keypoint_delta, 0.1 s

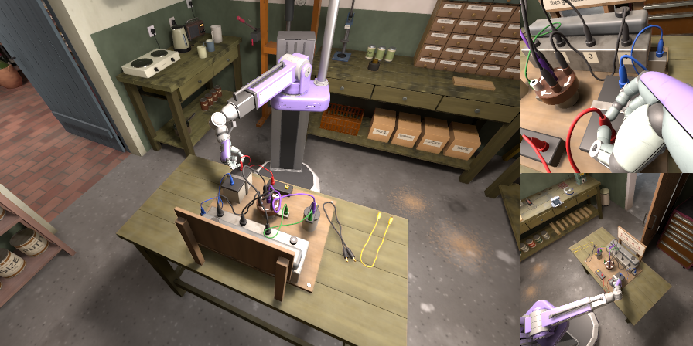R -101 772 794, 71 68 -16, -39 20 -90, 0, tips 19 35 104, 19 59 104, 7 33 76, -8 29 68, -17 31 61. Base. Camera 1762, -2 72 69, 100 2 0

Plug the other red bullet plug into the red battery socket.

R500501500t499504497i501496498m500500498r500500497l501500498 B500500500
